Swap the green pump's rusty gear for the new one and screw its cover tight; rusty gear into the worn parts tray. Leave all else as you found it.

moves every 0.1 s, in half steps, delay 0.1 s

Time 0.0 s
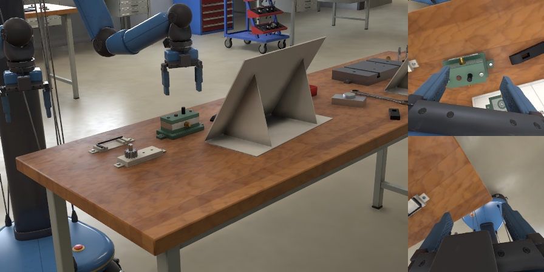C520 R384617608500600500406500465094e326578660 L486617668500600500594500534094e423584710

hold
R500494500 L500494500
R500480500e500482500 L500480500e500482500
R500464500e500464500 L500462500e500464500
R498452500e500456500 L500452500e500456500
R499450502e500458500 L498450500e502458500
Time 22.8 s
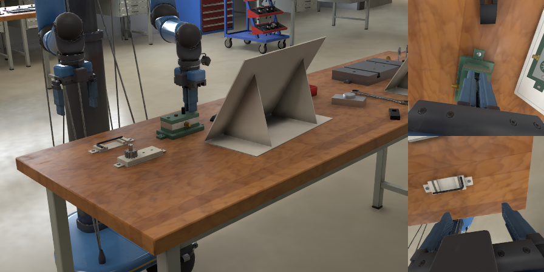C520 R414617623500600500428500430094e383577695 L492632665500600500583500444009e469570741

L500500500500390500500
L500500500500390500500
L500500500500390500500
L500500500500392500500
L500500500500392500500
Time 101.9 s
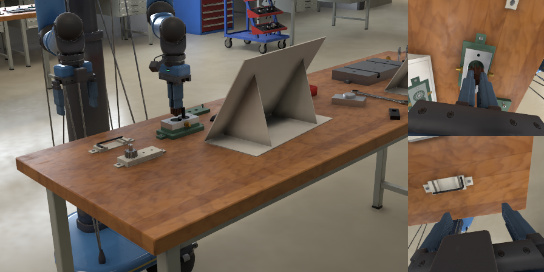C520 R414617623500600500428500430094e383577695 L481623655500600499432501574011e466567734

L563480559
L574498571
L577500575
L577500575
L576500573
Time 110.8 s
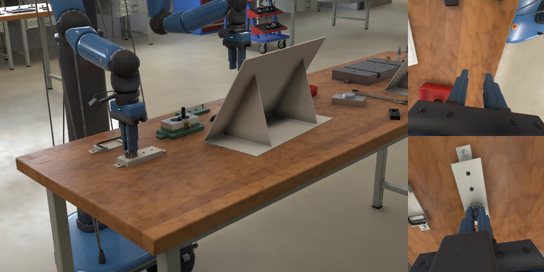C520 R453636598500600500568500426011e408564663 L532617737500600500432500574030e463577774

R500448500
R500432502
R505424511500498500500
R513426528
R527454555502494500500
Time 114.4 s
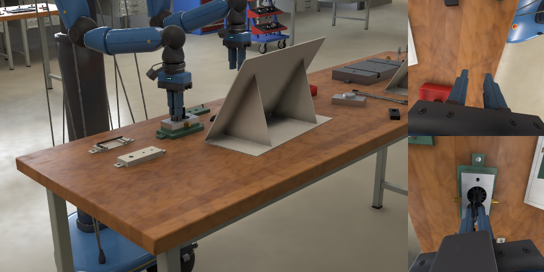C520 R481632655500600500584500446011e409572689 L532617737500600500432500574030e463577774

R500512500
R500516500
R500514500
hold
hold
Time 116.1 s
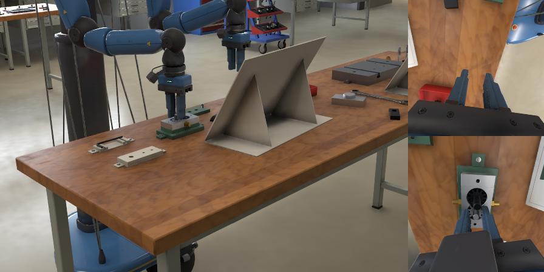C520 R481630655500600500584500446024e408572689 L528617734500600500432500573030e461578775

R456442479 L419508435500500500540
R429464467 L416508431498500500540
R406484458 L416510429498500500540
R399496454 L416510429500500500540
R398496452 L419512433500500500540
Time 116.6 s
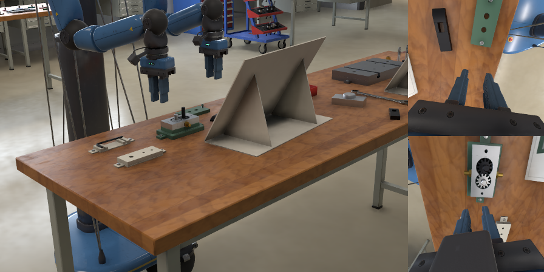C520 R467619648501600500584499446024e400575690 L508619717501600500432500574030e458578777

R399496454 L431524442499500502537
R399496454 L446540453
R399496454 L469556474
R399496454 L489562490498500500500
R399496454 L500542498
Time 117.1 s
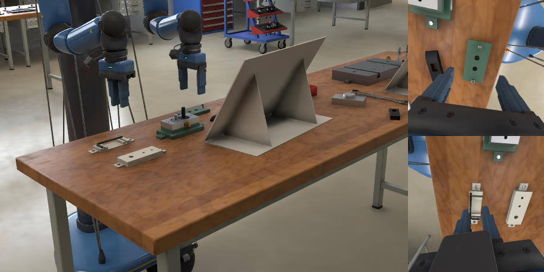C520 R439618635501600500584499446024e388577693 L492628703500600501432500574080e459578775

R401494455 L500514500
R410496459
R429498467
R459498481
hold
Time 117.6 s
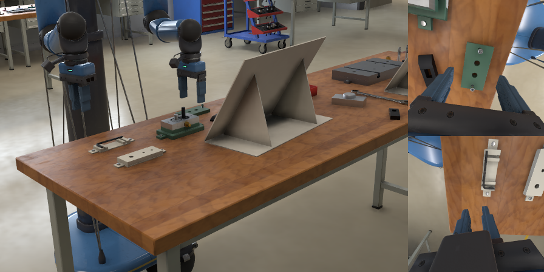C520 R415616623501600500584499446024e384577694 L492634703500600500432500574080e458578776

hold
hold
R500500500 L500530502
L500560502
L500558500
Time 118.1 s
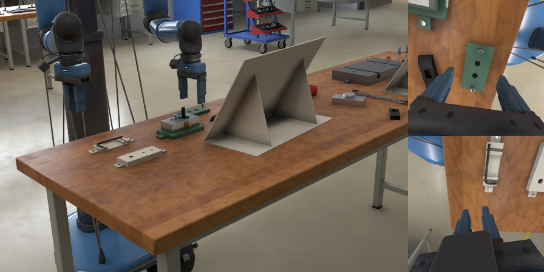C520 R413616623500600500584500446024e383577694 L492638703500600500432500574080e458578776

L501540498
L500520500
hold
hold
L500500500500500500460
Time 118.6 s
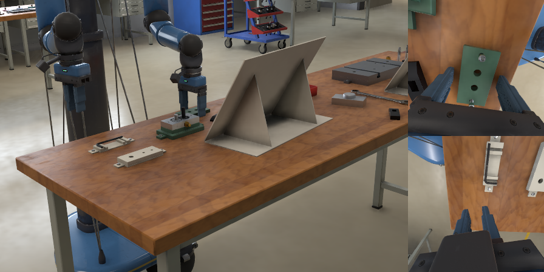C520 R413616622500600500584500446024e383577694 L492646703500600500432500574080e459578775

L500500500500500500460
L500498500500500500460
hold
L500500500500500500460
L500500500500500500460
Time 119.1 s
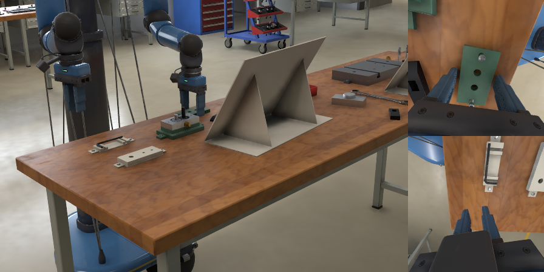C520 R413616622500600500584500446024e383577694 L492646703500600500432500574061e459578775

L500500500500500500490
L500500500500500500490
L500500500500500500490
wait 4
L500470500
L500438500
L500416500
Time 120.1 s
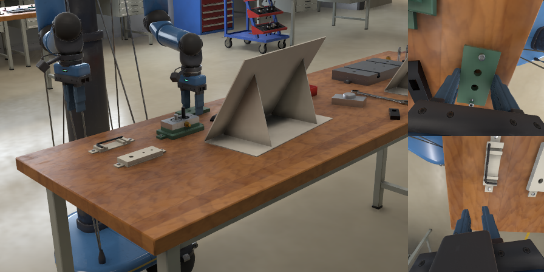C520 R413616622500600500584500446024e383577694 L492641703500600500432501574056e458578776

L500408498
L496418484
L492436465
L489464435
L486488413
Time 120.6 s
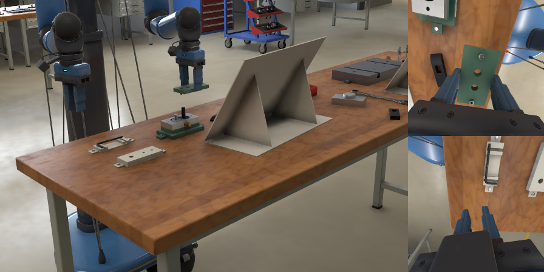C520 R413616623500600500584500446024e383577694 L491622699500600500432501574056e460578772

L482498404
L479498402
L480496404
L480496406
L482498414
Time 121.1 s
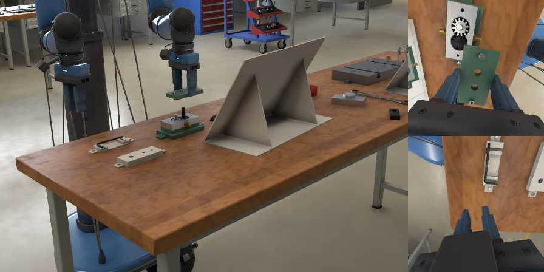C520 R413616622500600500584500446024e383577694 L487621674500600500432500574056e465573750

L487500425
L491512453
L497522478
L499516496
hold
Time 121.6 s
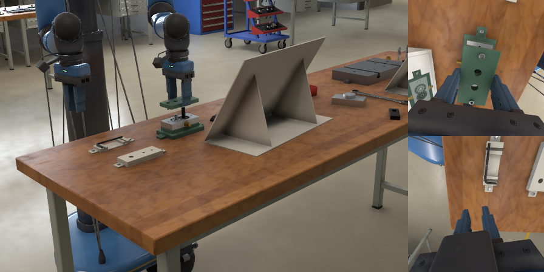C520 R413617622500600500584500446024e383577694 L484624657500600500432500574056e467567735

hold
L500498500
hold
L500500500
L500506500
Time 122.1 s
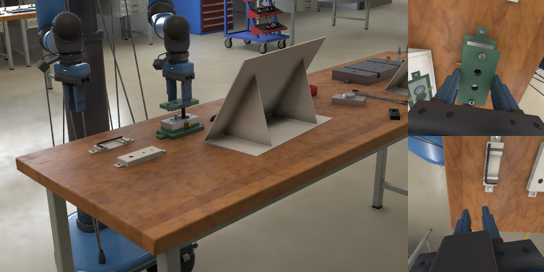C520 R413616622500600500584500446024e383577694 L484624657500600500432500574056e467567736

L500512500
L500512500
L500510500
L500506500
hold
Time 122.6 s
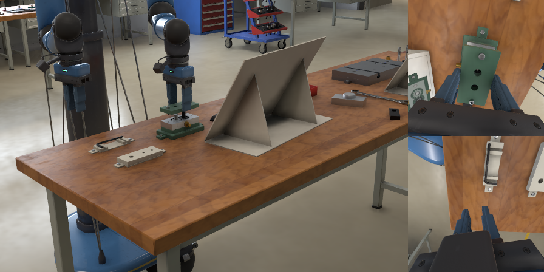C520 R413616622500600500584500446024e383577694 L484628657500600500432500574056e467567735

hold
hold
hold
L499510502
L499520502
L500522500
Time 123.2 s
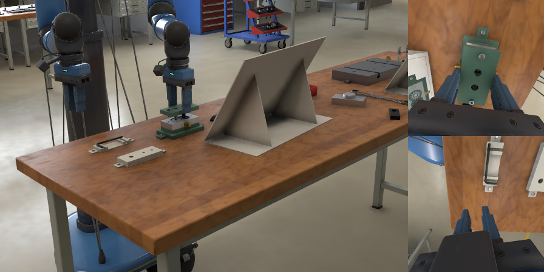C520 R413616622500600500584500446024e383577694 L484630657500600500432500574056e467567736

L500518500
L500518500
L500516500
L500508500
hold
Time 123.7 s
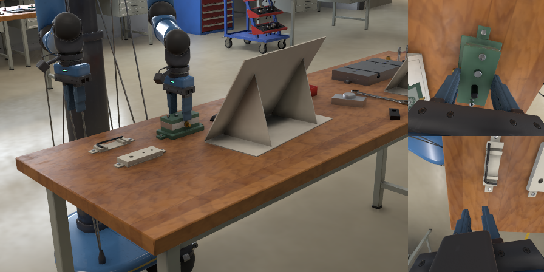C520 R413616622500600500584500446024e383577694 L484635657500600500432500574056e467567735

hold
L500502502500500500512
hold
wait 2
L500502500
hold
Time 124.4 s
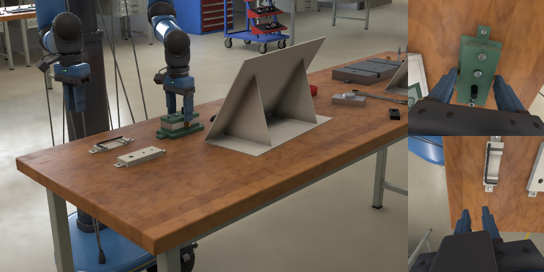C520 R413616622500600500584500446024e383577694 L484635657500600500432500574068e467567735

L500484500
L500456500
L496444499500494500460
L490452494500482500460
L484468485500462500460
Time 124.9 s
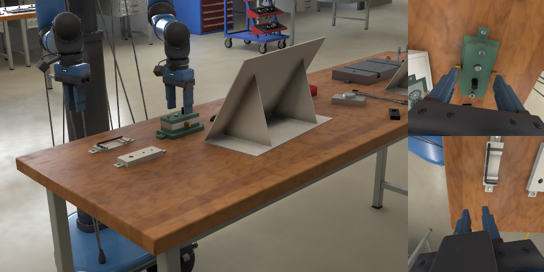C520 R413616622500600500584500446024e383577694 L483626657500600499430501571068e467567735

L476484477502436500500
L469496472502422500500
L468500470500420500462
L476500477498438500500
L488500491500470500500
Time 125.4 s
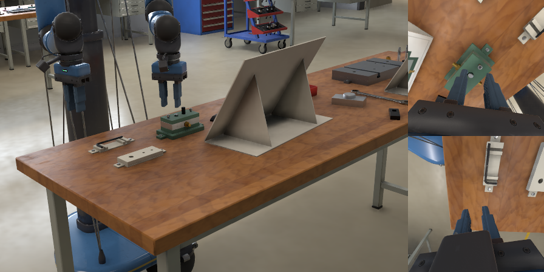C520 R413616622500600500584500446024e383577694 L476624650500600500401500516028e465564729

hold
hold
hold
hold
hold
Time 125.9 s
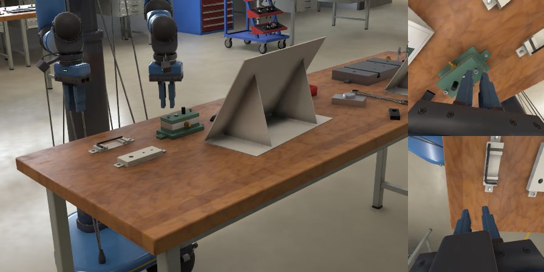C520 R413616622500600500584500446024e383577694 L475624650500600500400500509016e464564729

L500518500
L502536500
L502536500
L500524500
L500512502
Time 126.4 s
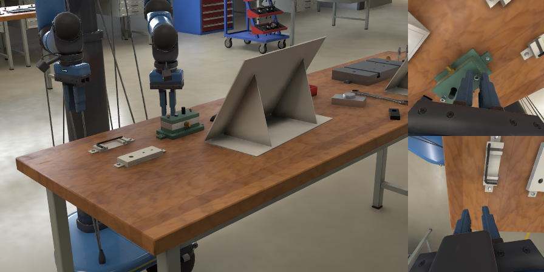C520 R413616622500600500584500446024e383577694 L476631649500600501400500509016e465563728

hold
hold
L498498500498500500484
hold
L500500500500500500500
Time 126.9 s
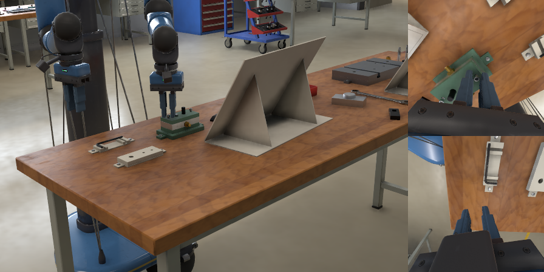C520 R413616622500600500584500446024e383577694 L475631650500600500400500509016e465564728

hold
hold
hold
L502500500500546500500
L502500500500592500500
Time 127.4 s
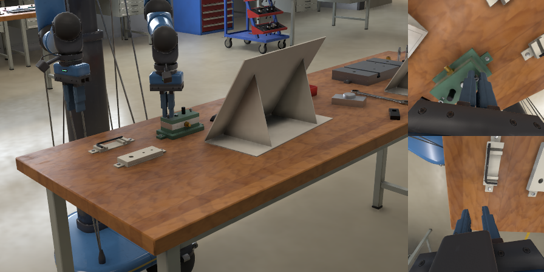C520 R413616622500600500584500446024e383577694 L475631650500600500403500523009e465563728

L502500500500608500500
L502500500500610500500
L500500500500610500500
L500500500498610500500
L500500500498610500500
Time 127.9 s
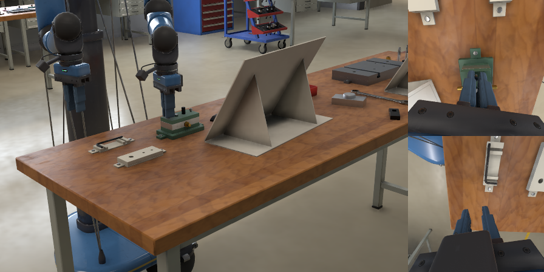C520 R413616622500600500584500446024e383577694 L475631649500600500461500592009e465563728

L500500500500610500500
L500500500500610500500
L500500502500610500500
L500500502500610500500
L500500502500610500500
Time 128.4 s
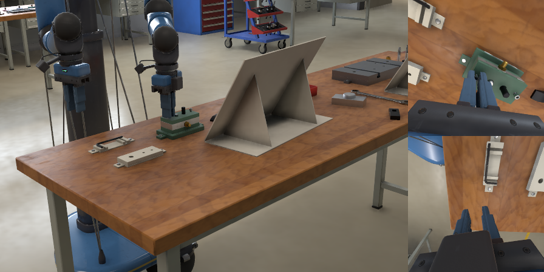C520 R413616622500600500584500446024e383577694 L475631649500600499560501580009e465564728

L500500502500610500500
L500500502500608500500
L500500502500610500500
L501500504500610500500
L501500504500610500500
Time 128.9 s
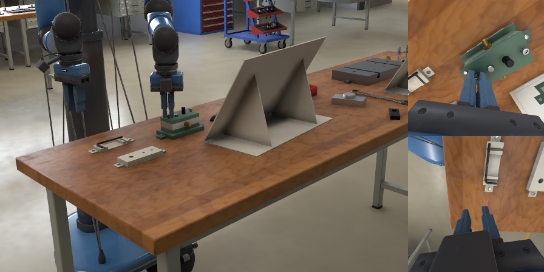C520 R413616622500600500584500446024e383577694 L475631649499600500598501478009e465563728

L503500503500610500500
L503500503500610500500
L503500503500608498500
L503500503500608498500
L502500501500610500500
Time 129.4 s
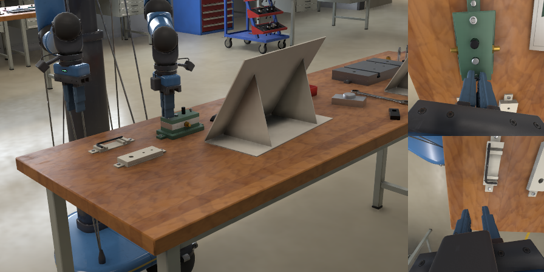C520 R413616622500600500584500446024e383577694 L475631649500600500540500409009e465563728

L504500501500610500500
L504500501500610498500
L504500501500610498500
L504500501500608500500
L504500501500608500500
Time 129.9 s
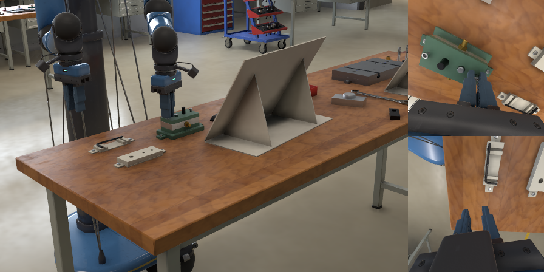C520 R413616622500600500584500446024e383577694 L475631650500600501441500419009e465563728

L504500499498602500510
L504500499498564500506
hold
L502500500500504498500
hold
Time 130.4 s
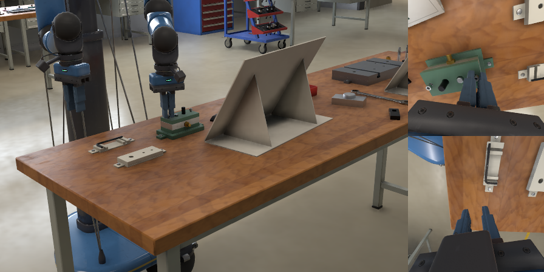C520 R413616622500600500584500446024e384577694 L475631650500600500406500467019e465563728

hold
L500500500500490500500
L500500500500452500500
L500498500500412500500
L500498500500394500500
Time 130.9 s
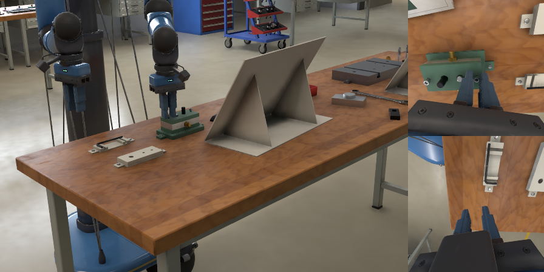C520 R413616622500600500584500446024e384577694 L476631649500600500417500445015e465563728

L500500500500390500500
L500500500500390500500
L500500502500390500500
L500500502500390500500
L498500500500392500500
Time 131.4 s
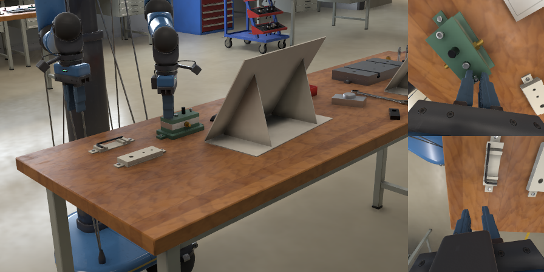C520 R413616622500600500584500446024e383577694 L476631650500600500506500400015e465563728

L498498499500392500500
L500498500502390500500
L500500500502390500500
L500500500500390500500
L500500500500390500500
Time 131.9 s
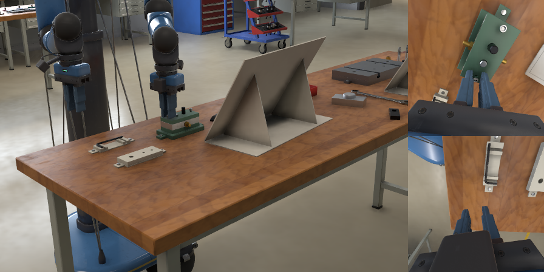C520 R413616622500600500584500446024e383577694 L475631649500600500593500464015e465563728

L500500502500390500500
L500498500500390500500
L500498500500390500500
L500498500500392500500
L500500500500392500500
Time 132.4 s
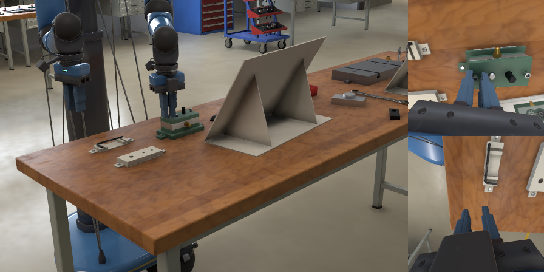C520 R413616622500600500584500446024e383577694 L475631649500600500578500563015e465564728

L500500500500390500500
L500500500500390500500
L500500500500390500500
L500500500500390500500
L500498500500390500500
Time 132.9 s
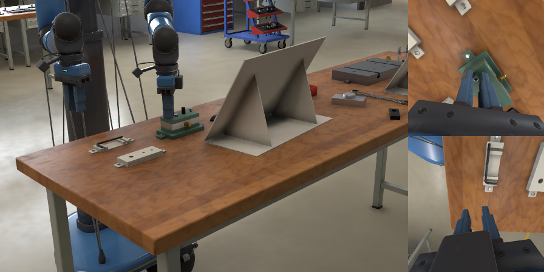C520 R413616622500600500584500446024e383577694 L476631649500600500495500600015e465564728

L500498500500390500500
L500500500500390500500
L500500500500390500485
L500500502500392500500
L500498502500400500500
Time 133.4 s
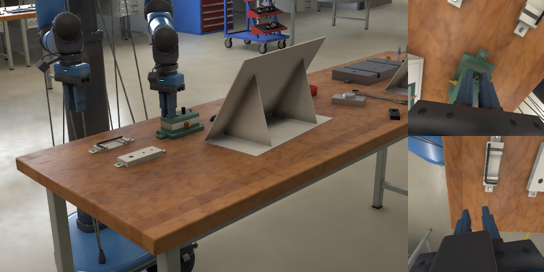C520 R413616622500600500584500446024e383577694 L476631649500600500411500546015e465563728

L500500500500436500500
hold
hold
L498498500500500500500
hold
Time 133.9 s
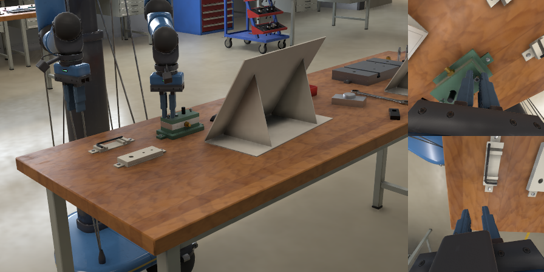C520 R413616622500600500584500446024e383577694 L475631649500600500400500509009e465563728

hold
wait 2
L502498501500546500500
L502498501500592500500
L502498501500608498500
L502498500500610500500
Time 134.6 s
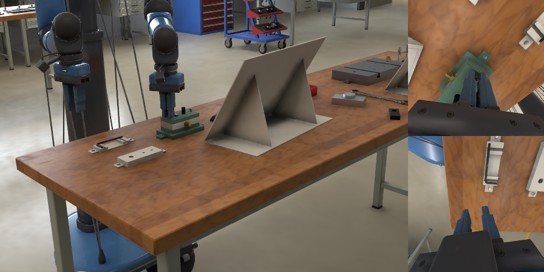C520 R413616622500600500584500446024e383577694 L475631649500600500409500542008e465564728

L502498500500612500500
L502498501500610500500
L502498501500610500500
L502498501500610500500
L502498501498610500500
